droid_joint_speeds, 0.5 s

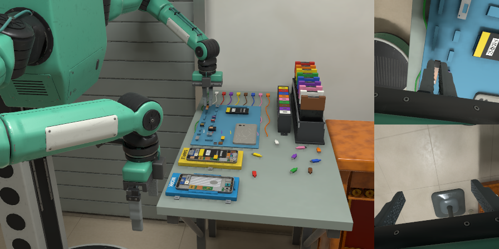R joints 63 79 -79 132 -103 82 -127, 394 -359 149, 0 0 -100, 0 100 0, 110. L joints 77 84 -106 117 74 -65 -52, 409 460 60, 0 0 -100, 100 1 0, 8. Torso joints 692. Base. Camera 626 -1062 666, -18 89 -41, 98 18 -3

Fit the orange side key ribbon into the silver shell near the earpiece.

[0.00, 0.00, 0.00, 0.00, 0.00, 0.00, 0.00, 0.00, 0.07, -0.59, -0.04, 0.11, -0.08, -0.14, 0.71, 0.94, 0.001, 0.000, 0.000, 0.000]
